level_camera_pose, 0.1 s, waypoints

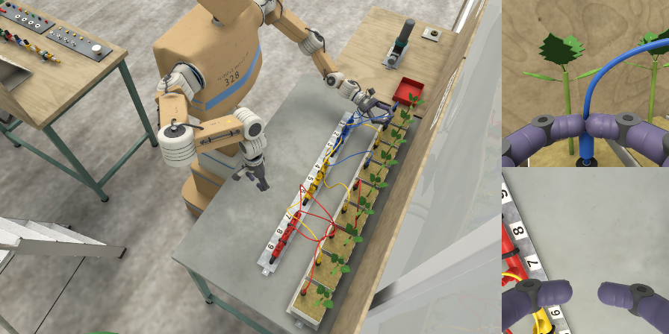R 17 1043 571, 6 100 -4, -63 7 77, 18, tips 0 -18 130, 0 17 130. L 574 1089 889, 63 -2 -78, -78 0 -63, 0, tips 0 8 130, 0 -8 131. Base. Camera 2083, 0 85 52, 100 0 0
R504761393506600496437507577018t500500500i500500500 L644772472563498422422500437000t500500500i500500500 B500500500

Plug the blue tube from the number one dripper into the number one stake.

R504761393506600496438507578018 L643775473563499423422500437000t500479482i500531472 B500501500
